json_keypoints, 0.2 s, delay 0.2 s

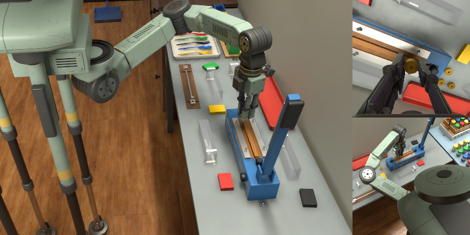R 675 -111 134, 0 0 -100, -36 93 -1, 23. Base. Camera 354 -1019 921, 9 75 -66, 99 -11 1
{"arm": {"points": [674.0, -111.0, 253.9, 682.3, -131.5, 134.0, 666.7, -91.5, 133.7]}, "base": [0.0, 0.0, 0.000]}

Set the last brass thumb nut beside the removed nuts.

{"arm": {"points": [687.0, -28.3, 246.6, 678.5, -43.1, 126.6, 694.7, -13.3, 126.5]}, "base": [0.1, 0.1, 0.000]}
